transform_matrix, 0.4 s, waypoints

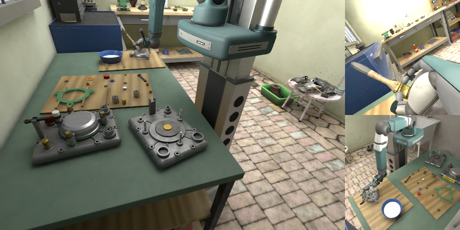R 149 -648 882, 65 -67 -36, -73 -69 -3, 11, tips 17 27 108, 18 63 109, 6 45 62. Base. Camera 558 629 1251, -41 -69 -59, -88 47 6
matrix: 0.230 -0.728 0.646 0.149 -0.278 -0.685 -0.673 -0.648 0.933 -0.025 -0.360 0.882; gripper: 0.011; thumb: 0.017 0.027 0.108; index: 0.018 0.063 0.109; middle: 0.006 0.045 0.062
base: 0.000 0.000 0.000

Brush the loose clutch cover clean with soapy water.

matrix: 0.228 -0.730 0.644 0.145 -0.279 -0.683 -0.675 -0.648 0.933 -0.026 -0.359 0.881; gripper: 0.000; thumb: 0.017 0.037 0.102; index: 0.021 0.047 0.100
base: 0.000 0.000 0.001
